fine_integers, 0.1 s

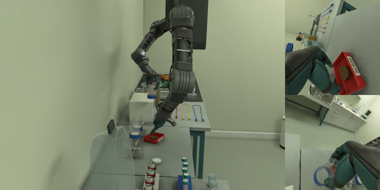R 203 -176 268, -1 -1 -100, -79 61 0, 46, tips 15 14 124, 24 76 125, 6 76 125, -10 43 55. L 173 47 61, 55 -15 -82, 26 97 0, 35, tips 15 -13 124, 15 -80 125, 6 -44 69, -10 -42 61. Base. Camera 61 1831 718, 10 -97 -24, -99 -10 1
20322,-17628,26828,13839,-28085,15,4646,1484,1436,12440,2366,7559,12540,605,7606,12529,-989,4296,5550,17312,4718,6115,3305,25149,-1080,3452,1464,-1268,12443,1462,-8028,12542,611,-4412,6941,-1002,-4157,6122,0,0,0

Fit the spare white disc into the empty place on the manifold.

20308,-17592,26829,13838,-28081,19,3132,1637,3963,11942,2248,6509,12347,570,6401,12219,-987,4300,5542,16975,8159,8074,1571,25293,-533,3460,1418,-1250,12445,1462,-7990,12544,611,-4395,7330,-1002,-4051,6582,4,5,0
